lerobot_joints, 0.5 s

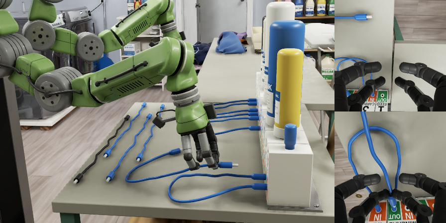R joints 11 14 36 62 141 119 43, 632 -301 61, 28 -3 -96, 8 100 -1, 27, tips 18 -21 130, 18 21 130, -18 9 143, -18 -9 144. L joints 32 -20 80 62 60 -135 -67, 483 398 134, 30 0 -96, 0 100 0, 26, tips 18 21 131, 18 -21 130, -18 -16 146, -18 16 146. Torso joints 673. Base. Camera 709 -1188 463, -17 94 -29, 98 17 -4
{"right_j1.pos": 11.4, "right_j2.pos": 14.5, "right_j3.pos": 36.5, "right_j4.pos": 61.9, "right_j5.pos": 141.2, "right_j6.pos": 119.3, "right_j7.pos": 42.8, "right_grip.pos": 21, "right_thumb_x.pos": 18.4, "right_thumb_y.pos": -21.5, "right_thumb_z.pos": 130.4, "right_index_x.pos": 18.4, "right_index_y.pos": 21.1, "right_index_z.pos": 130.4, "right_middle_x.pos": -18.4, "right_middle_y.pos": 8.5, "right_middle_z.pos": 143.3, "right_ring_x.pos": -18.4, "right_ring_y.pos": -9.4, "right_ring_z.pos": 143.7, "left_j1.pos": 31.5, "left_j2.pos": -20.5, "left_j3.pos": 79.8, "left_j4.pos": 62.1, "left_j5.pos": 59.9, "left_j6.pos": -135.3, "left_j7.pos": -67.2, "left_grip.pos": 21, "left_thumb_x.pos": 18.4, "left_thumb_y.pos": 21.0, "left_thumb_z.pos": 130.7, "left_index_x.pos": 18.4, "left_index_y.pos": -21.2, "left_index_z.pos": 130.5, "left_middle_x.pos": -18.4, "left_middle_y.pos": -16.1, "left_middle_z.pos": 146.4, "left_ring_x.pos": -18.4, "left_ring_y.pos": 16.5, "left_ring_z.pos": 146.3, "t1.pos": 672.7, "forward.pos": 0.0, "left.pos": 0.0, "turn_left.pos": 0.0}

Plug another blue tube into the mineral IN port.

{"right_j1.pos": 6.7, "right_j2.pos": 22.7, "right_j3.pos": 28.3, "right_j4.pos": 55.5, "right_j5.pos": 145.3, "right_j6.pos": 110.0, "right_j7.pos": 51.8, "right_grip.pos": 21, "right_thumb_x.pos": 18.4, "right_thumb_y.pos": -20.8, "right_thumb_z.pos": 130.6, "right_index_x.pos": 18.4, "right_index_y.pos": 21.4, "right_index_z.pos": 131.1, "right_middle_x.pos": -18.4, "right_middle_y.pos": -10.3, "right_middle_z.pos": 132.5, "right_ring_x.pos": -18.4, "right_ring_y.pos": 5.5, "right_ring_z.pos": 136.6, "left_j1.pos": 31.6, "left_j2.pos": -20.6, "left_j3.pos": 79.9, "left_j4.pos": 62.2, "left_j5.pos": 60.0, "left_j6.pos": -135.3, "left_j7.pos": -67.2, "left_grip.pos": 21, "left_thumb_x.pos": 18.4, "left_thumb_y.pos": 21.2, "left_thumb_z.pos": 131.0, "left_index_x.pos": 18.4, "left_index_y.pos": -20.8, "left_index_z.pos": 130.5, "left_middle_x.pos": -18.4, "left_middle_y.pos": -16.3, "left_middle_z.pos": 146.1, "left_ring_x.pos": -18.4, "left_ring_y.pos": 16.8, "left_ring_z.pos": 146.4, "t1.pos": 672.7, "forward.pos": 0.0, "left.pos": 0.0, "turn_left.pos": 0.0}
